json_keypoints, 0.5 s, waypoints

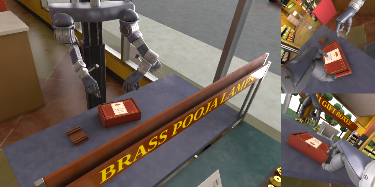R 342 -85 92, 51 22 -83, 84 8 53, 25, tips 15 19 125, 15 74 125, 7 43 75, -10 40 66, -22 39 59. L 445 94 165, 0 0 -100, -15 99 0, 47, tips 15 -4 124, 14 -89 125, 6 -44 74, -10 -41 66, -21 -39 60. Base. Camera 1448 -331 963, -72 35 -60, 39 92 7
{"right": {"points": [281.3, -111.4, 192.3, 323.5, -86.9, 80.4, 361.1, -83.5, 104.2], "thumb": [15.1, 19.2, 124.6], "index": [15.3, 74.2, 125.4], "middle": [6.6, 43.5, 74.5], "ring": [-9.8, 39.8, 65.5], "little": [-21.6, 39.2, 59.2]}, "left": {"points": [445.0, 93.5, 284.5, 439.6, 126.9, 164.7, 449.6, 60.7, 164.4], "thumb": [14.9, -4.1, 124.5], "index": [14.4, -88.6, 125.4], "middle": [6.2, -43.5, 74.1], "ring": [-9.7, -40.6, 66.2], "little": [-21.3, -39.4, 59.8]}, "base": [0.0, 0.0, 0.000]}

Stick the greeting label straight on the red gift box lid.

{"done": true}
